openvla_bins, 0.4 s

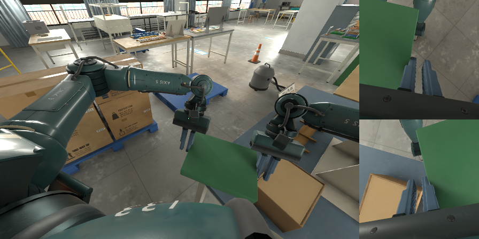R 244 162 393, -18 94 28, -91 -27 31, 12. L 20 93 456, -20 94 29, -92 -29 28, 12. Base. Head 23 43. Camera 583, 0 -73 -68

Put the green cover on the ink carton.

141 126 137 128 117 116 32 137 135 127 128 117 116 32 128 128 128 128 128
